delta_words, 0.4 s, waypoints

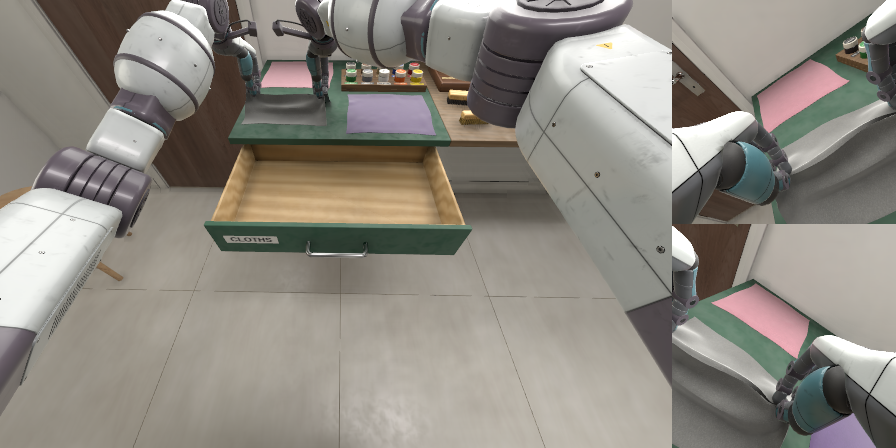R -51 354 796, 0 100 -1, 2 1 100, 0, tips 22 56 151, 33 70 154, 6 69 153. L -259 354 795, 0 100 -2, -2 -2 -100, 0, tips 23 -65 149, 30 -81 153, 6 -74 152. Base. Camera 1223, 0 79 62, 100 0 0

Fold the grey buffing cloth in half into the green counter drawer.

R up 41 near 4t504531484i496479491m501492496 L up 41 near 4t503476486i499519494m500507497 B500500500
